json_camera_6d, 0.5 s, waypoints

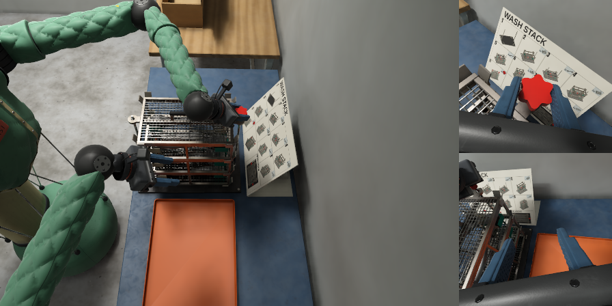R -160 51 885, 71 13 69, 33 81 -48, 60. L 41 -137 1099, 63 -1 77, 53 73 -42, 41. Base. Camera 1221, 5 -53 -85
{"right": {"position": [-0.160, 0.051, 0.885], "rotation": [0.623, -0.571, -0.535, 0.328, 0.811, -0.484], "gripper": 0.060}, "left": {"position": [0.041, -0.137, 1.099], "rotation": [0.561, -0.681, -0.470, 0.534, 0.732, -0.423], "gripper": 0.041}, "base": [0.000, 0.000, 0.000]}

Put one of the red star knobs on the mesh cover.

{"right": {"position": [-0.160, 0.051, 0.885], "rotation": [0.622, -0.571, -0.535, 0.328, 0.811, -0.484], "gripper": 0.060}, "left": {"position": [0.040, -0.129, 1.112], "rotation": [0.561, -0.681, -0.470, 0.534, 0.732, -0.424], "gripper": 0.031}, "base": [0.000, 0.000, 0.000]}
